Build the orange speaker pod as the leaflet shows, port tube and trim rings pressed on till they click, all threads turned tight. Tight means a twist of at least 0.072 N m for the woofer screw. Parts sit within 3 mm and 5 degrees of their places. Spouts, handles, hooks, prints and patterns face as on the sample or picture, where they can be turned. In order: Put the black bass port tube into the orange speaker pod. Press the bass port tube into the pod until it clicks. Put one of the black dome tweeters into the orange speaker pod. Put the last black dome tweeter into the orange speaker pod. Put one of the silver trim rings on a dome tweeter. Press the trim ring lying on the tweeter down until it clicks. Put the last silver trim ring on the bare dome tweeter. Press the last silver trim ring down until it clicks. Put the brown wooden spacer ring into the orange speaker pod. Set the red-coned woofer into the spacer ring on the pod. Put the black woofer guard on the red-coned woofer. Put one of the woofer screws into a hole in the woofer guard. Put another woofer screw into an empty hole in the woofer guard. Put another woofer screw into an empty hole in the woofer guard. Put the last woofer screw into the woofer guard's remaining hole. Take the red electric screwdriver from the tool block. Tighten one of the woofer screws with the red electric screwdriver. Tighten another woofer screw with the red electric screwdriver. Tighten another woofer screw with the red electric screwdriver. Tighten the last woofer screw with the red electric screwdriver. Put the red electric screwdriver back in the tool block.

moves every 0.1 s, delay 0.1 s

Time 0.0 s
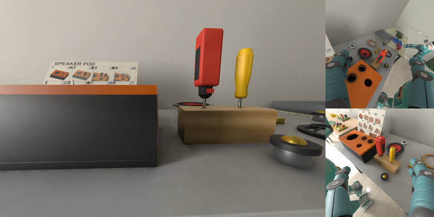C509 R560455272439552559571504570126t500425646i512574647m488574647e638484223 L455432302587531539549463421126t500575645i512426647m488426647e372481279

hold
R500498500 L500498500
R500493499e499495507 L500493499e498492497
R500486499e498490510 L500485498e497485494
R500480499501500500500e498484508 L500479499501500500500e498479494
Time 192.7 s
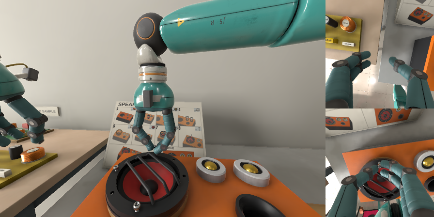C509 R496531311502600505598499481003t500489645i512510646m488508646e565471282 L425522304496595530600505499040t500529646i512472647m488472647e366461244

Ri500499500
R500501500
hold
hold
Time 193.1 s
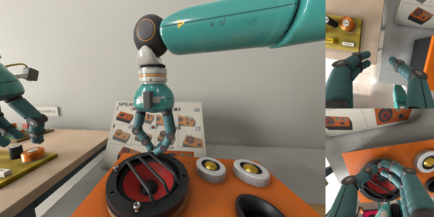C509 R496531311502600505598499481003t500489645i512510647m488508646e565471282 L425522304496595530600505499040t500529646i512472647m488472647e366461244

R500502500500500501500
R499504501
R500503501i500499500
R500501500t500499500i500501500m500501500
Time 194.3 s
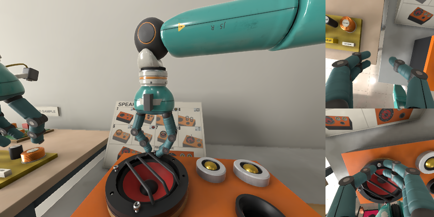C509 R496532311501600505598500481013t500484645i512516647m488514646e565472282 L425522304496595530600505499040t500529646i512472647m488472647e366461244

R512473501502501500500m500501501
R524474503503502500500t500499501m500502501
R537486505504504500500
R547501507504505500500t500499500
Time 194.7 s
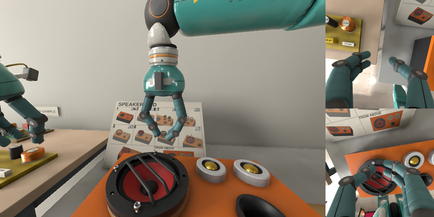C509 R503522312501600510597501478015t500483645i512516647m488515646e571466281 L425522304496595530600505499040t500529646i512472647m488472647e366461244

R551509508504505501500
R551511508505505501500
R550511507505505500500
R551511507505505500500
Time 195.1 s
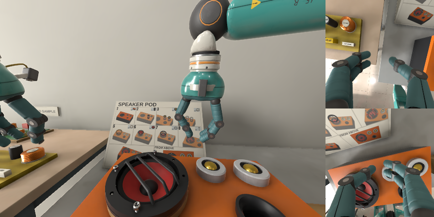C509 R525525315501599516595504471016t500483645i512516647m488516647e590467276 L425522304496595530600505499040t500529646i512472647m488472647e366461244

R551511507505505500500
R551511507505505500500
R551511506504505500500
R551511505503504500500
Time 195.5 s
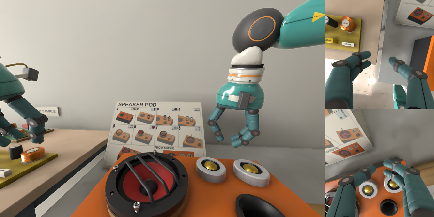C509 R547530318502597523593507464016t500483645i512516647m488516647e607469266 L425522304496595530600505499040t500529646i512472647m488472647e366461244

R550511503502505500500
R551511502502505500500
R551511501501505501500
R551511499501505501500e520496473
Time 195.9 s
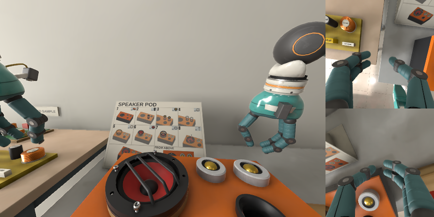C509 R569535320504596526590508458016t500483645i512516647m488516647e619470254 L425522304496595530600505499040t500529646i512472647m488472647e366461244

R551511498500505500500
R551511497499505501500
R551512495498505501500
R552511494497505501500
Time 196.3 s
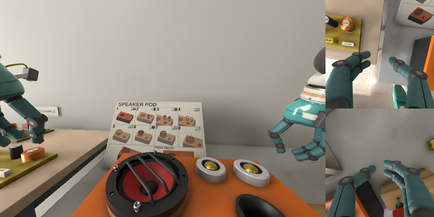C509 R592540319504597525587509451016t500483645i512516647m488516647e627469242 L425522304496595530600505499040t500529646i512472647m488472647e366461244

R551511493496505501500
R551511492496505501500
R550511491496505501500
R550510490495505501500
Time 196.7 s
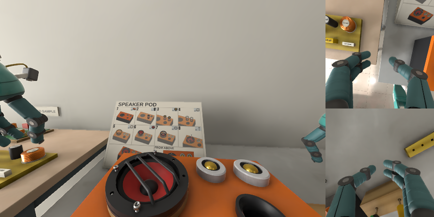C509 R614545315504598519583508444016t500483645i512516647m488516647e631470234 L425522304496595530600505499040t500529646i512472647m488472647e366461244

R550511489494505502500
R550511489494505502500
R550511489494505501500
R550511489494505501500
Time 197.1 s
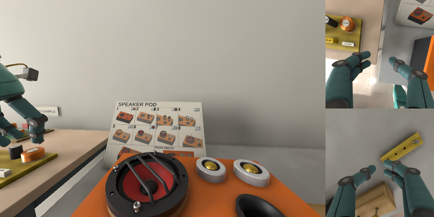C509 R636549310502599510578505437016t500483645i512516647m488516647e633471232 L425522304496595530600505499040t500529646i512472647m488472647e366461244

R548511489495505501500
R543510490495504501500
R532507493496503501500
R521504496498502500500
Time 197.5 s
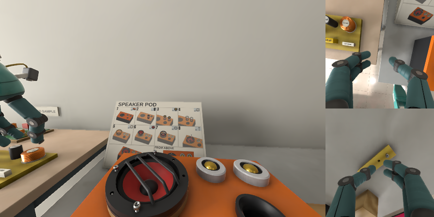C509 R655554305499600502574502432016t500483645i512516647m488516647e632476235 L425522304496595530600505499040t500529646i512472647m488472647e366461244

R511502498499501499500
hold
R500500500
hold
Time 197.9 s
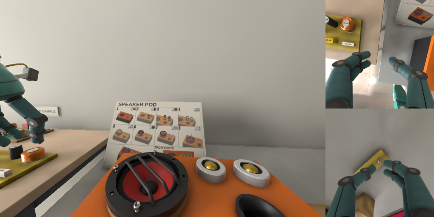C509 R659555304500600500573501431016t500483645i512516647m488516647e630478237 L425522304496595530600505499040t500529646i512472647m488472647e366461244

R500501500
R500506500
R500511501
R500513501
R500511500
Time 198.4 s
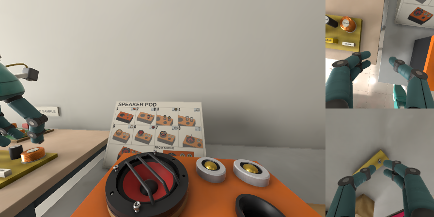C509 R659557304500600500573500431016t500483645i512516647m488516647e630480238 L425522304496595530600505499040t500529646i512472647m488472647e366461244

R500509500
R500508500
hold
hold
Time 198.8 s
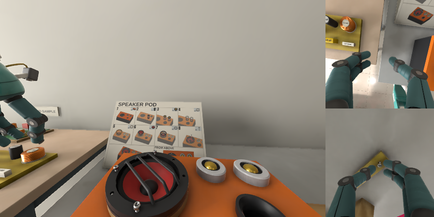C509 R659561304500600500573500431016t500483645i512516647m488516647e629482239 L425522304496595530600505499040t500529646i512472647m488472647e366461244

Rt500503500i500495500m500496500
Rt500504500i500494500m500495500
Rt500504500m500495500
Rt500502500i500499500m500499500
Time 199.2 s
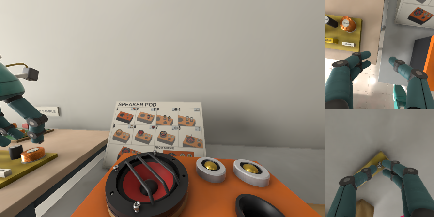C509 R659562304500600500573500431009t500486645i512512647m488512647e629482239 L425522304496595530600505499040t500529646i512472647m488472647e366461244

Rt500502499i500498499m500498499
Rt500502500i500499500m500499500
Ri500497499m500498499
Rt500501500
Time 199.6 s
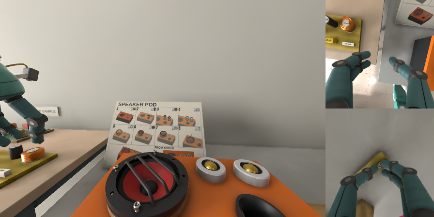C509 R659562304500600500573500431005t500488645i512510647m488511646e629482238 L425522304496595530600505499040t500529646i512472647m488472647e366461244

Rm500498500
hold
hold
R500497500t500501500
R500495500
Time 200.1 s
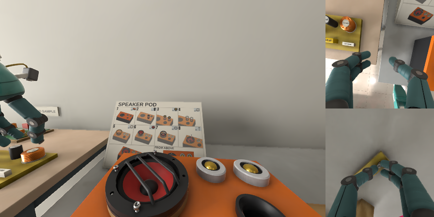C509 R659562304500600500573500431004t500488645i512509646m488509646e629482238 L425522304496595530600505499040t500529646i512472647m488472647e366461244

hold
R500499501i500498500e499496503
hold
R500499500t500502500
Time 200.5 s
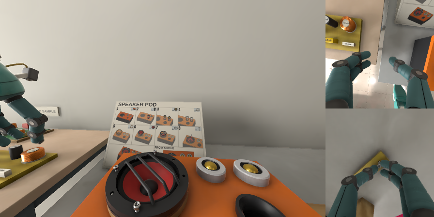C509 R659560304500600500573500431003t500488645i512509646m488508646e629481239 L425522304496595530600505499040t500529646i512472647m488472647e366461244

Rt500502499
Ri500497499m500499500
R500499500t500502499
R500490500500499500500
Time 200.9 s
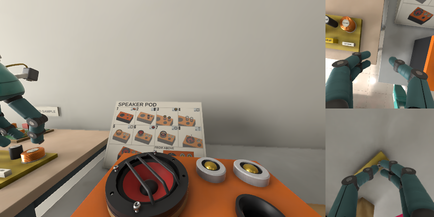C509 R659560304500600500573500431003t500489645i512509647m488508646e629480239 L425522304496595530600505499040t500529646i512472647m488472647e366461244

R499480500500498499500
R495473500500496499500
R489471501501494499500
R478472503502490499500
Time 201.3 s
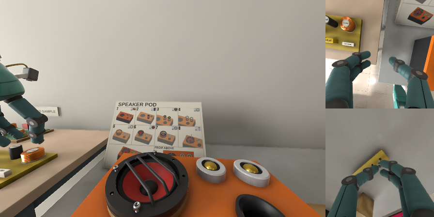C509 R658553304501600500575500434002t500489645i512509647m488508646e631476237 L425522304496595530600505499040t500529646i512472647m488472647e366461244

R467475504502487498500
R456481505503484497500
R450487505503483497500
R447490506503482498500
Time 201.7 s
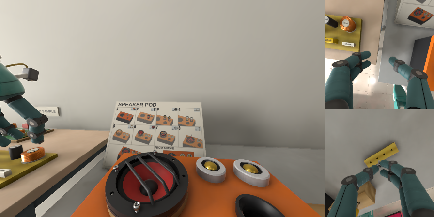C509 R645542306504600505586499449002t500489645i512509647m488508646e633469231 L425522304496595530600505499040t500529646i512472647m488472647e366461244

R447490506503482498500
R448490505503482498500
R448489505503482498500
R447490504503481498500
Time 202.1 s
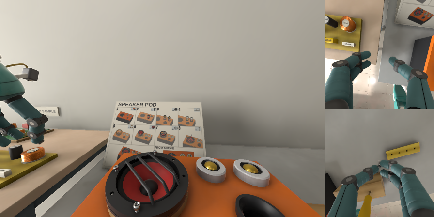C509 R622538309506599511596497473002t500489645i512509647m488508646e633466230 L425522304496595530600505499040t500529646i512472647m488472647e366461244

R447490503502481498500
R448490502501482498500e493497515
R448490500501482498500e492496517
R448490498501481498500
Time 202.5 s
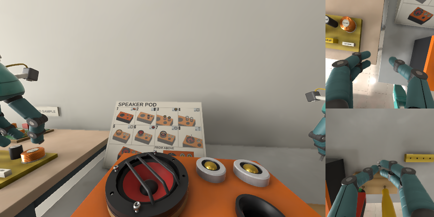C509 R599533311505599516600494501002t500489645i512509647m488508646e631465235 L425522304496595530600505499040t500529646i512472647m488472647e366461244

R448491496499481499500
R448488496499481499500
R449489494498482499500
R450490492498482499500
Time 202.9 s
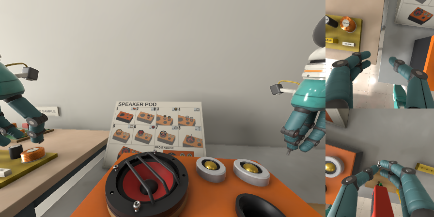C509 R577528309503598517595492529002t500489645i512509647m488508646e626465244 L425522304496595530600505499040t500529646i512472647m488472647e366460244

R450490491497482499500
R450490490496481499500e476496528
R450490489496482499500
R450490487496482499500
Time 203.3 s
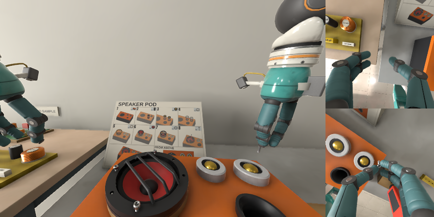C509 R555524306501599513583492554002t500489645i512509647m488508646e617464256 L425522304496595530600505499040t500529646i512472647m488472647e366461244

R451490486495482500500
R451489487495482500500
R451490488496482499500
R453492488496482499500
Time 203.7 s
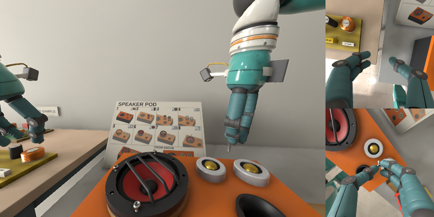C509 R533519300499600507566495575002t500489645i512509647m488508646e603463268 L425522304496595530600505499040t500529646i512472647m488472647e366461244

R457496488496484499500
R467506491497487500500
R479517494497491500500
R491521498498494500500
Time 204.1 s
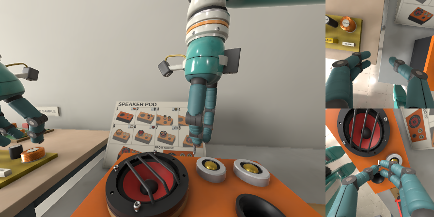C509 R515518295500600501546499589002t500489645i512509647m488508646e588464276 L425522304496595530600505499040t500529646i512472647m488472647e366461244

R497518500
R500511500
hold
hold
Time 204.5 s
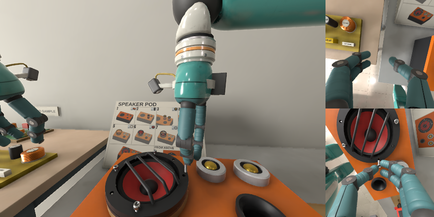C509 R512526294500600499541501591002t500489645i512509647m488508646e585468278 L425522304496595530600505499040t500529646i512472647m488472647e366461244

R500500500
hold
R500502499502500500500
R499503499504500501500e503497498
R499504498505500502500
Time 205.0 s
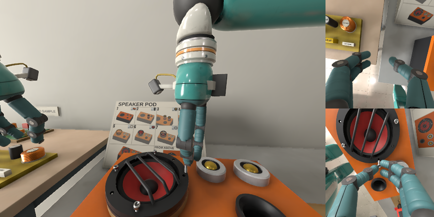C509 R512526294500600501541500591002t500489645i512509647m488508646e586468277 L425522304496595530600505499040t500529646i512472647m488472647e366461244

R499503499505499502500
R500503499
hold
hold
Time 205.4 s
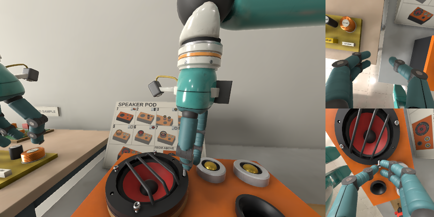C509 R512528294498600507540495591002t500489645i512509647m488508646e587468277 L425522304496595530600505499040t500529646i512472647m488472647e366461244

R499501500
hold
R500503500
R500503500
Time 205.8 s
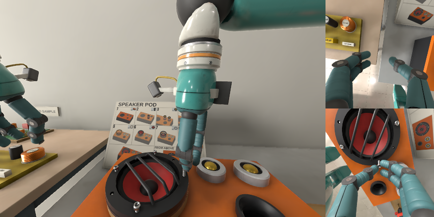C509 R512528294498600507540495591002t500489645i512509647m488508646e587468277 L425522304496595530600505499040t500529646i512472647m488472647e366461244

R500502500
hold
hold
R500502500
R500504500
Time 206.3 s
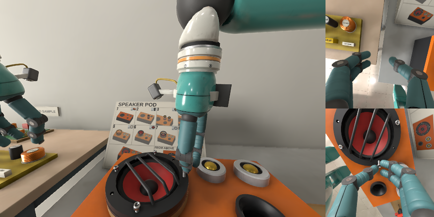C509 R512529294498600507540495591002t500489645i512509647m488508646e587469277 L425522304496595530600505499040t500529646i512472647m488472647e366461244

R500505500
R500504500
R500503500
R500501500
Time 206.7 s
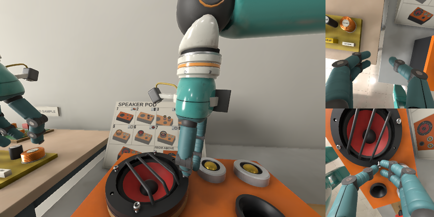C509 R512531294498600507540495591002t500489645i512509647m488508646e587470277 L425522304496595530600505499040t500529646i512472647m488472647e366461244

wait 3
R501501501
R501502501
R500503500
hold
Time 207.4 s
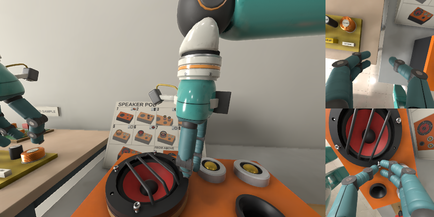C509 R512531294498600507540495591002t500489645i512509647m488508646e587470277 L425522304496595530600505499040t500529646i512472647m488472647e366461244

hold
hold
R500503500
R500505499t500501500
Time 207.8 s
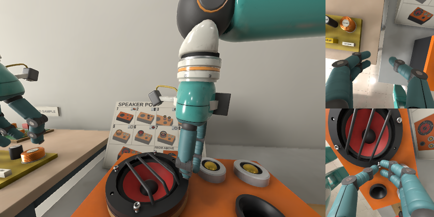C509 R512532294498600507540495591002t500489645i512509647m488508646e587470277 L425522304496595530600505499040t500529646i512472647m488472647e366461244

R500504499t500501500i500499500
Rt500499500i500501500m500501500
Rt500498500i500502500m500503500
Rt500496500i500504500m500504500
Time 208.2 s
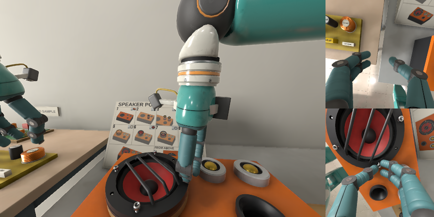C509 R512533293498600507540495591003t500488645i512510647m488508646e587471277 L425522304496595530600505499040t500529646i512472647m488472647e366461244

Rt500495500i500505500m500505500
Rt500494500i500505500m500506500
Rt500494500
hold
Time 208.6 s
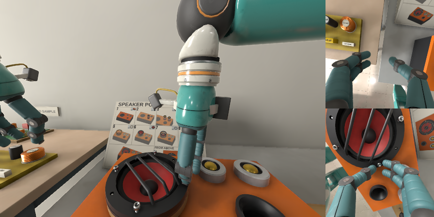C509 R512533293498600507540495591013t500483645i512515647m488513646e587471277 L425522304496595530600505499040t500529646i512472647m488472647e366461244

Rt500496501
R500499500
R500494500
R500486500t500501500
R499479500498500499500t500503500
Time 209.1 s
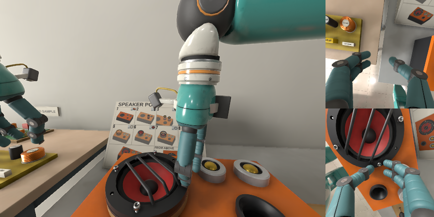C509 R512532294498600506540495591019t500479646i512516647m488515646e587471277 L425522304496595530600505499040t500529646i512472647m488472647e366461244

R499476501495500498500t500504500
R499480501495500498500
R500486500497500499500
R501493500
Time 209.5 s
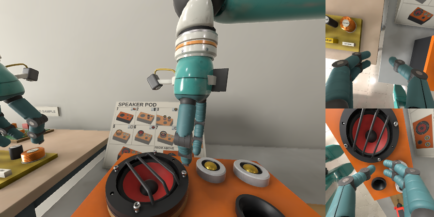C509 R512523294500600501540499591016t500482646i512516647m488515646e585466277 L425522304496595530600505499040t500529646i512472647m488472647e366461244

hold
hold
R499500500
R500498500
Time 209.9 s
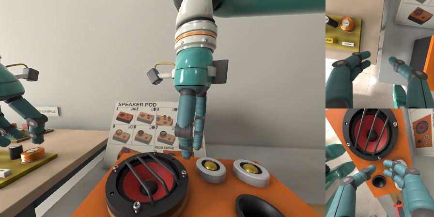C509 R512521294500600500540500591015t500483646i512516647m488515646e585465277 L425522304496595530600505499040t500529646i512472647m488472647e366461244

R502491500500501500500
R505484500500504501500t500496500i500504500m500504501
R509484501501510502500t500488500i500512500m500513501
R514489501502515502500t500480500i500520500m500520501
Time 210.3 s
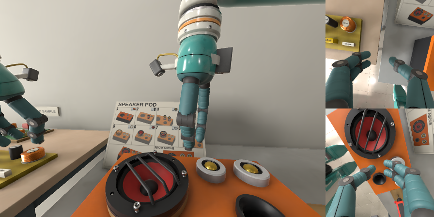C509 R513516294499600501544500590019t500481646i512517647m488517647e586463277 L425522304496595530600505499040t500529646i512472647m488472647e366461244

R517493501503517503500t500476500i500525500m500525500
R517495501503518503500
R517496501503518503500i500511499
R516497501503518503500
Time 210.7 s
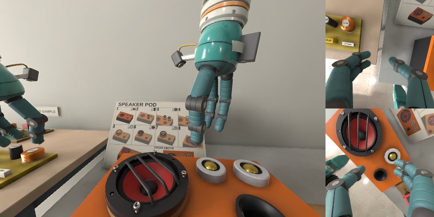C509 R520513294496600506566498575066t500457646i512541647m488541647e594461273 L425522304496595530600505499040t500529646i512472647m488472647e366461244

R517497501503518503500
R517497501503518503500
R517497502503518503500
R517497502502518503500
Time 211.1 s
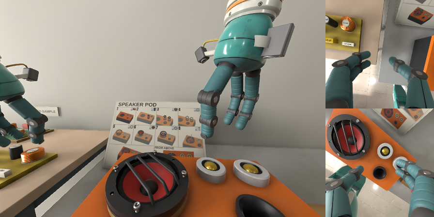C509 R528512295493599513584499554071t500456646i512544646m488544647e602460268 L425522304496595530600505499040t500529646i512472647m488472647e366461244

R516497501502518503500e516494487
R516497501503519503500
R517496500503519503500
R517496500502518503500
